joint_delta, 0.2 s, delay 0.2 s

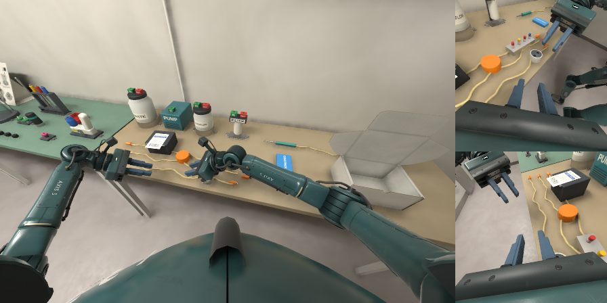R joints 47 13 -67 86 -118 42 -18, 477 143 126, 22 79 -57, 96 -27 1, 28. L joints 17 38 2 81 -90 91 -77, 477 305 126, 21 -80 -57, -97 -25 0, 28. Torso joints 457. Base. Head 0 45. Camera 111 1 588, 71 0 -70, 0 -100 0

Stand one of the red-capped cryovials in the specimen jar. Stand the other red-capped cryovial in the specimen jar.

R500500500503497501503500 L497501502503501500500500 B584470395 E500500
